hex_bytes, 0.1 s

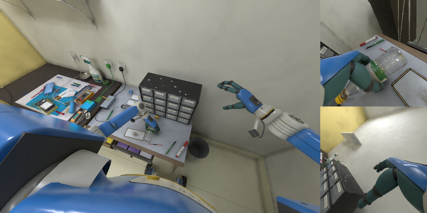R 297 375 342, -42 64 64, -34 -77 54, 96, tips 15 -12 123, 21 106 124, 4 106 125. L -65 759 347, -7 98 -16, -93 0 37, 50, tips 15 -12 124, 21 -78 125, 4 -76 125. Base. Head 17 53. Camera 1501, 0 80 61, 100 0 0

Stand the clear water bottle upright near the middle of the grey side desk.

80080080080080080000080080080080080080080080080080C7FE7A78017E3800A588008008007FB8147FE80081C803800800800800800
